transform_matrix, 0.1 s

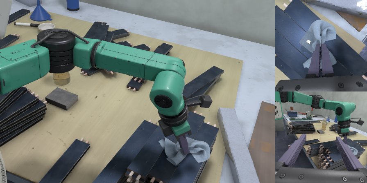R 409 -104 292, -16 98 -7, 99 17 5, 80. L 560 114 149, 37 -4 -93, -10 -100 1, 3. Camera 183 -310 755, 36 70 -61, 91 -40 8
right matrix: -0.056 0.985 -0.162 0.409 0.060 0.166 0.984 -0.104 0.997 0.045 -0.069 0.292; gripper: 0.080
left matrix: 0.926 -0.095 0.365 0.560 -0.086 -0.995 -0.041 0.114 0.368 0.006 -0.930 0.149; gripper: 0.003

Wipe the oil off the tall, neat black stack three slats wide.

right matrix: -0.056 0.985 -0.163 0.411 0.061 0.166 0.984 -0.104 0.997 0.045 -0.070 0.292
left matrix: 0.927 -0.095 0.362 0.584 -0.086 -0.995 -0.040 0.136 0.365 0.006 -0.931 0.145; gripper: 0.006
